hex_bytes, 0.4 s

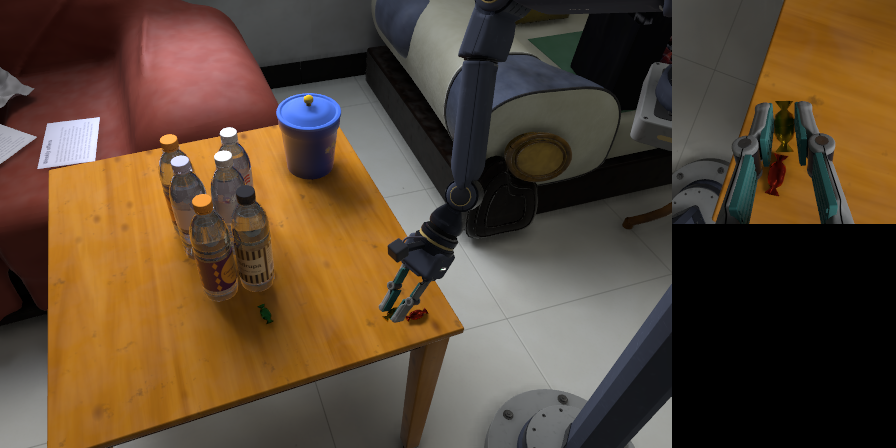R 107 765 554, -44 82 -36, -64 0 77, 17. Camera 1355, 1 71 70, 100 -1 0

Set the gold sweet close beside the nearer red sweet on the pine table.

5B191169963A7DDA7DD8B
